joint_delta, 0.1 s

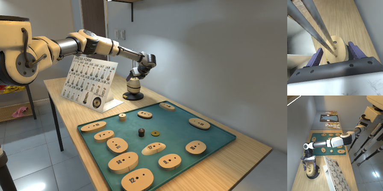R joints -46 97 118 60 -62 -85 68, 849 390 134, -3 77 -64, 100 4 -1, 83. Torso joints 680. Base. Camera 280 -532 447, 54 76 -37, 82 -57 2

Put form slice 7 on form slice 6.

R500503497513499490491500 B500500500
